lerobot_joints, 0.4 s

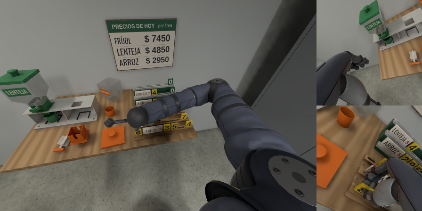R joints 84 41 -96 123 -136 92 -77, 494 -143 864, 0 0 -100, 94 -33 0, 5, tips 15 36 125, 24 56 126, 6 56 126, -10 40 66, -22 40 59. L joints -11 120 31 107 104 -65 33, 498 354 1146, 0 0 -100, -100 0 0, 96, tips 15 12 123, 21 -106 124, 4 -106 125, -13 -107 122, -28 -104 102. Torso joints 626. Base. Head -31 41. Camera 123 -43 1346, 65 -39 -65, -51 -86 0
{"right_j1.pos": 83.6, "right_j2.pos": 40.8, "right_j3.pos": -96.2, "right_j4.pos": 122.5, "right_j5.pos": -135.9, "right_j6.pos": 92.2, "right_j7.pos": -76.7, "right_grip.pos": 5, "right_thumb_x.pos": 14.8, "right_thumb_y.pos": 36.0, "right_thumb_z.pos": 124.9, "right_index_x.pos": 23.7, "right_index_y.pos": 55.9, "right_index_z.pos": 125.5, "right_middle_x.pos": 6.3, "right_middle_y.pos": 55.9, "right_middle_z.pos": 125.6, "right_ring_x.pos": -9.9, "right_ring_y.pos": 40.2, "right_ring_z.pos": 65.8, "right_little_x.pos": -21.7, "right_little_y.pos": 39.6, "right_little_z.pos": 59.3, "left_j1.pos": -10.8, "left_j2.pos": 119.7, "left_j3.pos": 30.7, "left_j4.pos": 106.9, "left_j5.pos": 104.0, "left_j6.pos": -65.1, "left_j7.pos": 33.0, "left_grip.pos": 100, "left_thumb_x.pos": 15.0, "left_thumb_y.pos": 12.0, "left_thumb_z.pos": 123.1, "left_index_x.pos": 21.1, "left_index_y.pos": -105.6, "left_index_z.pos": 124.2, "left_middle_x.pos": 4.0, "left_middle_y.pos": -106.2, "left_middle_z.pos": 125.3, "left_ring_x.pos": -12.6, "left_ring_y.pos": -106.9, "left_ring_z.pos": 121.5, "left_little_x.pos": -28.1, "left_little_y.pos": -104.4, "left_little_z.pos": 102.2, "t1.pos": 626.2, "forward.pos": 0.0, "left.pos": 0.0, "turn_left.pos": 0.0, "pan.pos": -30.8, "tilt.pos": 40.9}

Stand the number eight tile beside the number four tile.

{"right_j1.pos": 85.7, "right_j2.pos": 40.9, "right_j3.pos": -94.5, "right_j4.pos": 123.1, "right_j5.pos": -133.0, "right_j6.pos": 93.6, "right_j7.pos": -77.7, "right_grip.pos": 0, "right_thumb_x.pos": 16.8, "right_thumb_y.pos": 54.1, "right_thumb_z.pos": 118.0, "right_index_x.pos": 22.7, "right_index_y.pos": 49.9, "right_index_z.pos": 122.6, "right_middle_x.pos": 5.6, "right_middle_y.pos": 48.7, "right_middle_z.pos": 121.4, "right_ring_x.pos": -9.9, "right_ring_y.pos": 40.2, "right_ring_z.pos": 60.9, "right_little_x.pos": -20.2, "right_little_y.pos": 39.6, "right_little_z.pos": 55.1, "left_j1.pos": -10.7, "left_j2.pos": 119.6, "left_j3.pos": 30.7, "left_j4.pos": 106.9, "left_j5.pos": 104.0, "left_j6.pos": -65.1, "left_j7.pos": 33.0, "left_grip.pos": 100, "left_thumb_x.pos": 15.0, "left_thumb_y.pos": 12.0, "left_thumb_z.pos": 123.1, "left_index_x.pos": 21.1, "left_index_y.pos": -105.6, "left_index_z.pos": 124.2, "left_middle_x.pos": 4.0, "left_middle_y.pos": -106.2, "left_middle_z.pos": 125.3, "left_ring_x.pos": -12.6, "left_ring_y.pos": -106.9, "left_ring_z.pos": 121.5, "left_little_x.pos": -28.2, "left_little_y.pos": -104.4, "left_little_z.pos": 102.2, "t1.pos": 626.3, "forward.pos": 0.1, "left.pos": 0.0, "turn_left.pos": 0.0, "pan.pos": -30.8, "tilt.pos": 40.9}
